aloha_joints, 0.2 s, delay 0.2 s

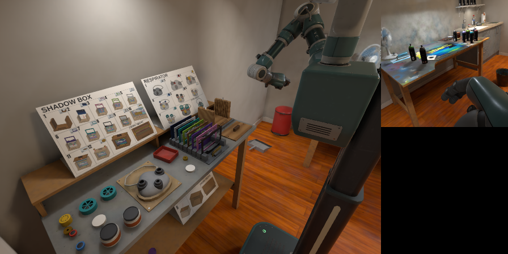R joints -35 137 16 134 98 -109 -131, 304 -395 1120, 19 -70 -68, -89 -41 18, 80, tips 15 -1 124, 23 91 126, 6 96 125, -10 40 66, -22 39 60. Torso joints 754. Base. Camera 24 702 1447, 56 -66 -50, -77 -63 -4
[-0.617, 2.393, 0.273, 2.338, 1.714, -1.899, -2.284, 0.83, 0.015, -0.001, 0.124, 0.023, 0.091, 0.126, 0.006, 0.096, 0.125, -0.010, 0.040, 0.066, -0.022, 0.039, 0.060, 0.754, 0.000, 0.000, 0.000]

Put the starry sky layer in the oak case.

[-0.429, 2.227, 0.125, 2.369, 1.322, -1.693, -2.371, 0.45, 0.015, 0.018, 0.124, 0.024, 0.073, 0.126, 0.007, 0.076, 0.125, -0.010, 0.041, 0.066, -0.021, 0.039, 0.060, 0.755, 0.000, 0.000, 0.000]
